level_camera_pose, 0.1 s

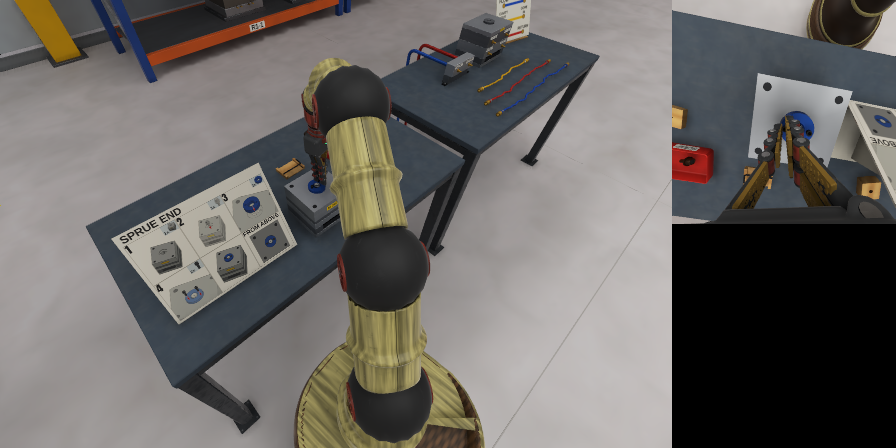R -46 740 775, 0 100 1, -57 1 -82, 5. Camera 909, 0 79 62, 100 0 0
R488685444500600501443501418005

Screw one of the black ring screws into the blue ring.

R488685443500600500409500458000
